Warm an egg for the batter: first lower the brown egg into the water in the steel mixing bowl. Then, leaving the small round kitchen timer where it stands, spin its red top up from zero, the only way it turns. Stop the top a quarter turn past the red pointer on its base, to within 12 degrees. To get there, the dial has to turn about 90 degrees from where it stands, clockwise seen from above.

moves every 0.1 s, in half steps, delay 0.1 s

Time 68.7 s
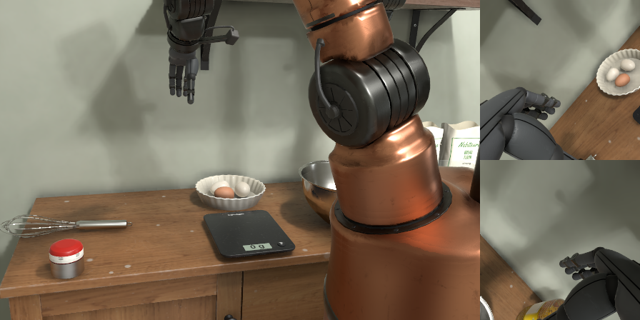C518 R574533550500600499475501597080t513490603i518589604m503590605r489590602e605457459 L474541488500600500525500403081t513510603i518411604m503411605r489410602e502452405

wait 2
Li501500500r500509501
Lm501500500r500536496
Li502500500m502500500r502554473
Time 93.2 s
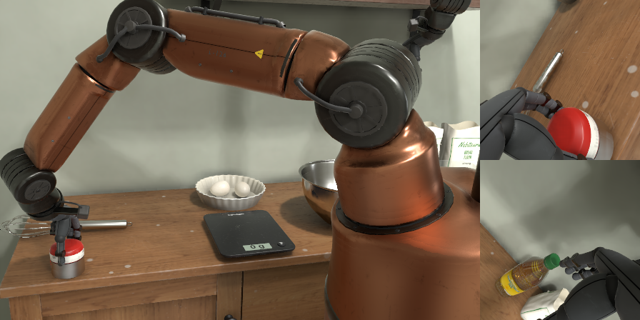C518 R611533550500600499475501597080t513490603i518589604m503590605r489590602e629454458 L420612452500600500498500400056t516501605i520432605m505432604r491464547e466509424

Lt500505500i500495500m500495500
Lt498507499i499487500m500487500r500501504
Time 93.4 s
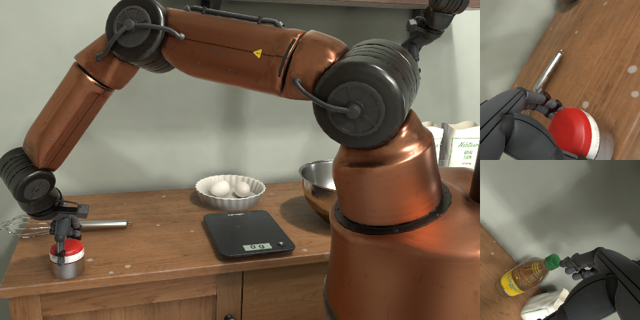C518 R611533550500600499475501597080t513490603i518589604m503590605r489590602e629454458 L420612451500600500498500400059t516502605i521430605m505430604r491464547e466509424

Lt497503500i499487500m500487501
Lt497498500i500493500m500492501r500501504
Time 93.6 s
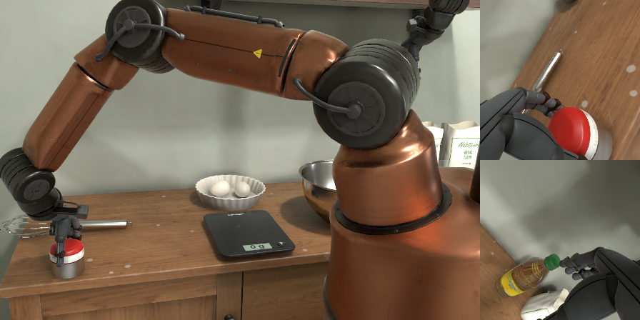C518 R611532550500600499475501597080t513490603i518589604m503590605r489590602e629454458 L420612451500600500498500400072t515507604i520422606m505422605r492465549e466509424

L500496500t498501499i500493499m500492500r500501505
L500482500t499504499i500494499m500493500
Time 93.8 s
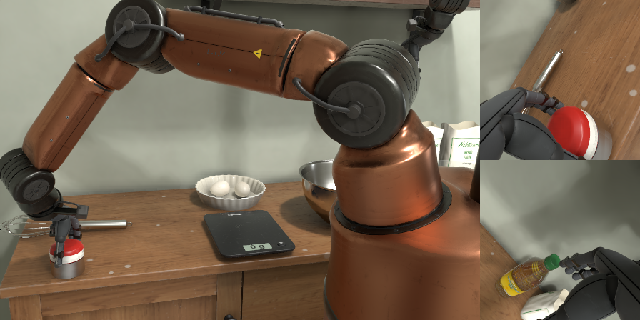C518 R611532550500600499475501597080t513490603i518589604m503590605r489590602e629454458 L420612451500600500497500400076t513506605i520417606m505417605r492466551e466509424

L502466500r500500504
L506450497r500500502
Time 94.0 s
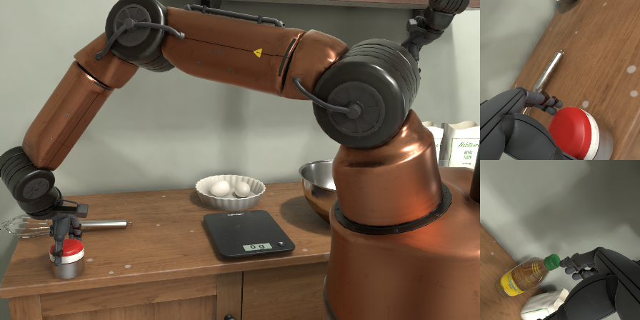C518 R611532550500600499475501597080t513490603i518589604m503590605r489590602e629454458 L420610451500600500497500400081t513509604i520412605m506412605r492466554e467506424

L509436495
L523432489
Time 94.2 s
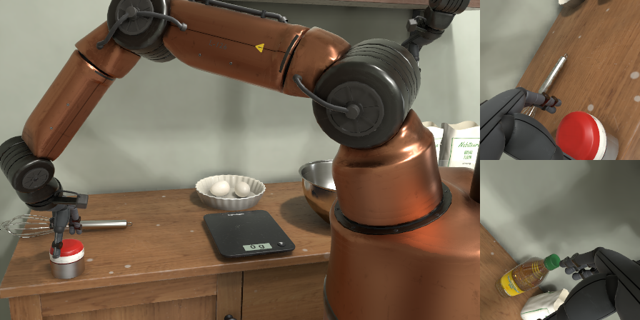C518 R611532550500600499475501597080t513490603i518589604m503590605r489590602e629454458 L420604451500600500497500400081t512511603i520411604m506411605r492466555e468500424

L538434483
L546440478
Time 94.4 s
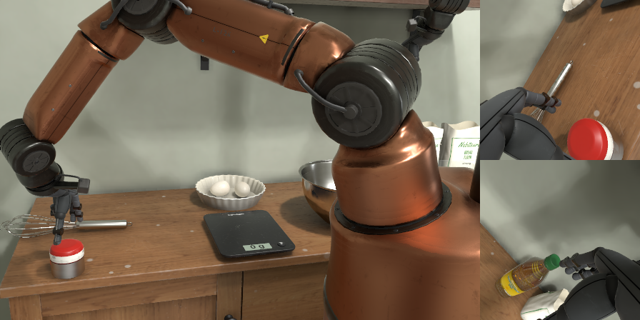C518 R611532550500600499475501597080t513490603i518589604m503590605r489590602e629454458 L423597449500600500497500400081t512511603i520411604m506411605r492466555e471492423

L546446478
L538456481
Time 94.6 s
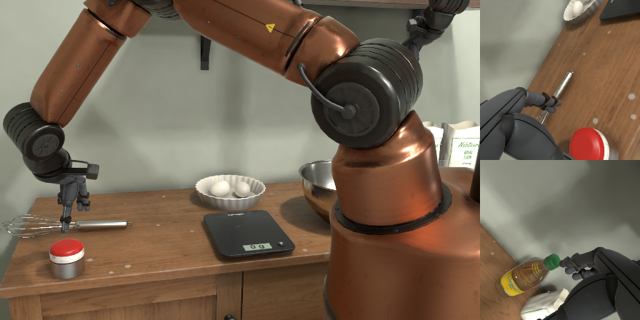C518 R611532550500600499475501597080t513490603i518589604m503590605r489590602e629454458 L428590447499600500498500400081t512511603i520411604m506411605r492466555e474484421

L528468485
L515484492
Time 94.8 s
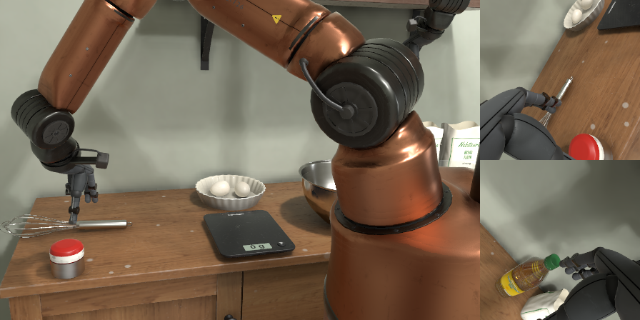C518 R611532550500600499475501597080t513490603i518589604m503590605r489590602e629454458 L432586445499600500498500400081t512511603i520411604m506411605r492466555e476480420

hold
hold
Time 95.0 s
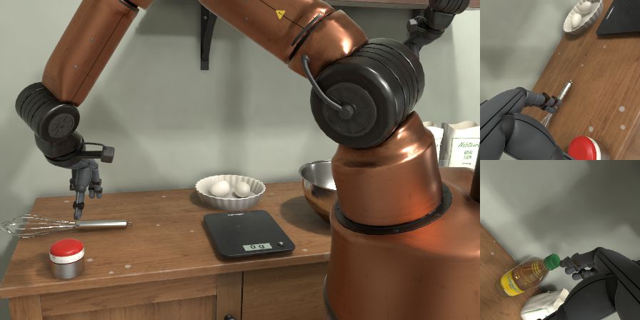C518 R611532550500600499475501597080t513490603i518589604m503590605r489590602e629454458 L433585445499600500497500400081t512511603i520411604m506411605r492466555e477479419

hold
hold
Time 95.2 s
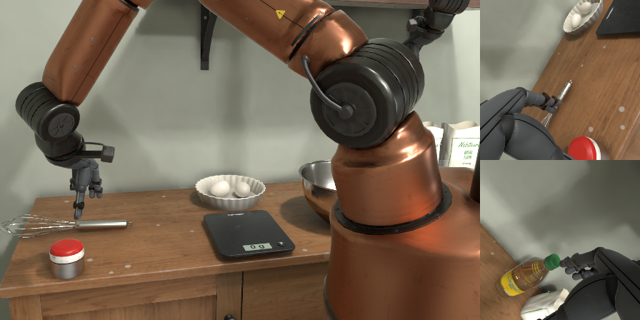C518 R611533550500600499475501597080t513490603i518589604m503590605r489590602e629454458 L433585445500600500497500400081t512511603i520411604m506411605r492466555e477479419

hold
hold
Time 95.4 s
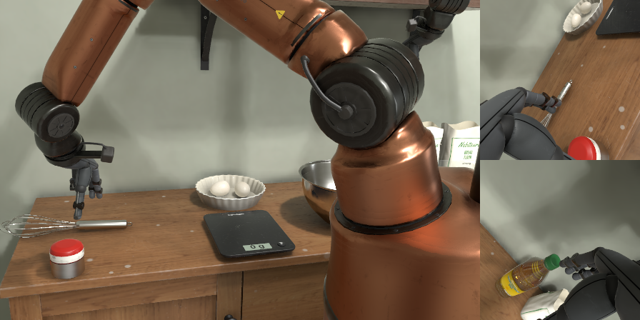C518 R611532550500600499475501597080t513490603i518589604m503590605r489590602e629454458 L433585445500600500497500400081t512511603i520411604m506411605r492466555e477479419

hold
hold
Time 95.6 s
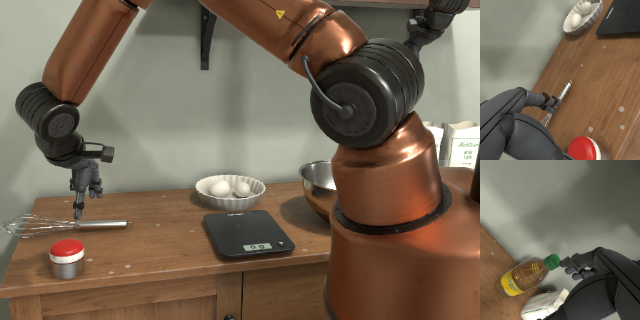C518 R611532550500600499475501597080t513490603i518589604m503590605r489590602e629454458 L433585445500600500497500400081t512511603i520411604m506411605r492466555e477479419

hold
hold
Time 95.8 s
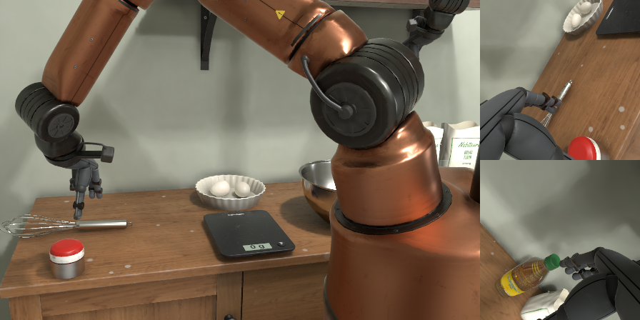C518 R611532550500600499475501597080t513490603i518589604m503590605r489590602e629454458 L433585445500600500497500400081t512511603i520411604m506411605r492466555e477479419

hold
hold
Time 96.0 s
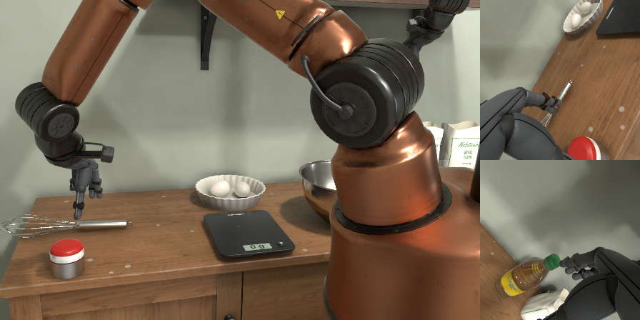C518 R611532550500600499475501597080t513490603i518589604m503590605r489590602e629454458 L433585445500600500497500400081t512511603i520411604m506411605r492466555e477479419

hold
hold
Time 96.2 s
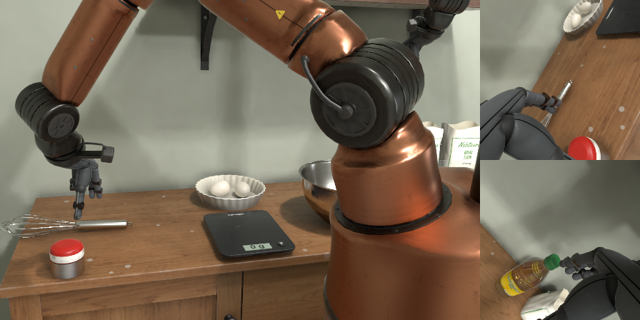C518 R611532550500600499475501597080t513490603i518589604m503590605r489590602e629454458 L433585445500600500497500400081t512511603i520411604m506411605r492466555e477479420

hold
hold
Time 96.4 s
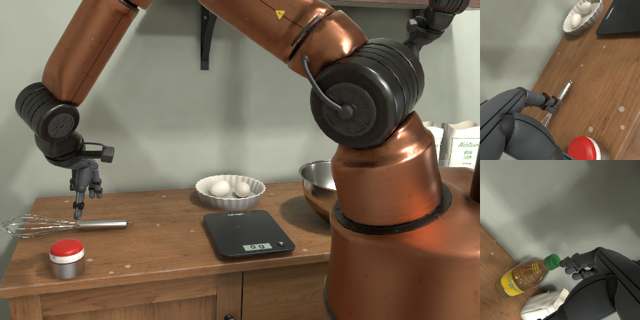C518 R611532550500600499475501597080t513490603i518589604m503590605r489590602e629454458 L433585445500600500497500400081t512511603i520411604m506411605r492466555e477479420

hold
hold
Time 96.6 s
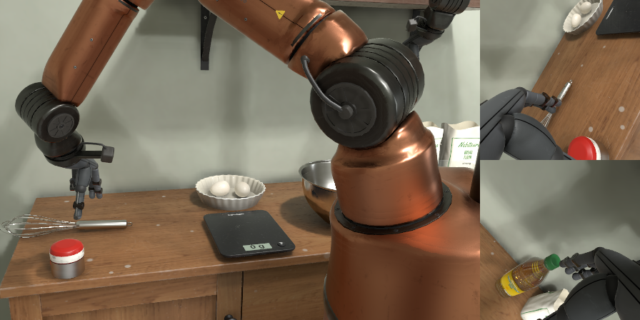C518 R611532550500600499475501597080t513490603i518589604m503590605r489590602e629454458 L433585445500600500497500400081t512511603i520411604m506411605r492466555e477479419

done
